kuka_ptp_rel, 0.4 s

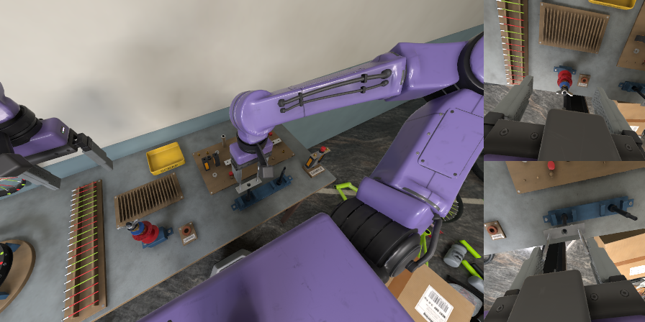R joints 154 50 47 137 -30 -88 91, 327 -166 215, -1 0 -100, 2 -100 0, 69. L joints 161 35 36 107 -11 -96 69, 443 201 312, 0 0 -100, 0 -100 0, 94. Torso joints 742. Base. Head -27 55. Camera 115 -33 619, 52 -26 -82, -45 -89 0

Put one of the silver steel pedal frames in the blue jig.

R: PTP_REL {A1 -8.30, A2 -1.26, A3 -3.31, A4 2.44, A5 -14.09, A6 8.83, A7 1.33}
R: GRIP(59.2)
L: PTP_REL {A1 -0.04, A2 0.06, A3 -0.03, A4 0.11, A5 -0.15, A6 0.15, A7 -0.02}
SET_torso({t1 0.9})
